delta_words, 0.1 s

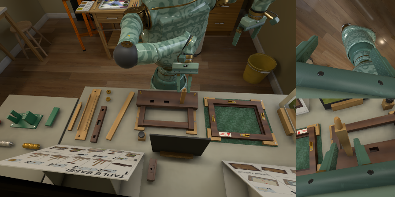R 115 586 456, -8 69 -72, -99 0 11, 34. L 455 540 732, 0 100 0, -92 0 -40, 110. Base. Camera 1584, -6 81 58, 100 8 0

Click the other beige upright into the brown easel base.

R right 1 up 20 away 19 tipaway 1 cw 2 tipright 1 open 6 L right 0 B500500500
